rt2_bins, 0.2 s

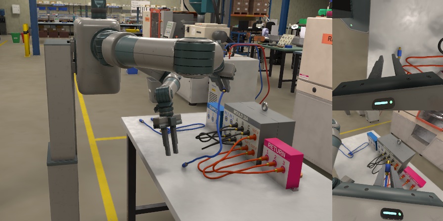R 545 -213 1243, 54 55 -64, 71 -71 0, 17. L 351 -130 938, 11 -25 -96, 93 38 1, 32. Base. Camera -98 -1466 1544, 29 92 -28, 96 -29 3

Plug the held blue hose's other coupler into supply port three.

0 128 128 128 128 128 128 255 152 129 117 128 129 100 191 128 128 128
